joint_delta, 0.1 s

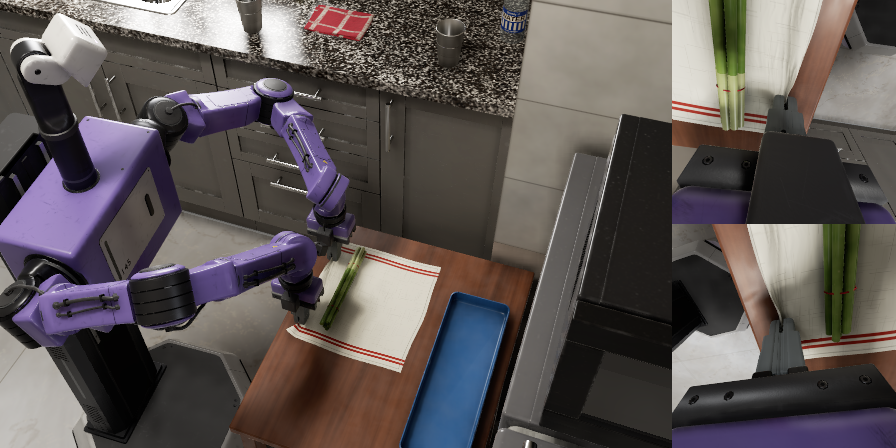R joints 117 -1 52 93 103 64 -29, 435 46 13, 0 0 -100, 100 -7 0, 2. L joints 56 57 118 116 -68 -117 -1, 448 224 13, 1 0 -100, -100 7 -1, 2. Torso joints 671. Camera 859 -804 1389, -24 61 -76, 95 31 -5

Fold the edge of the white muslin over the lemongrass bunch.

R517504510539497494532498 L501530497545514503518498
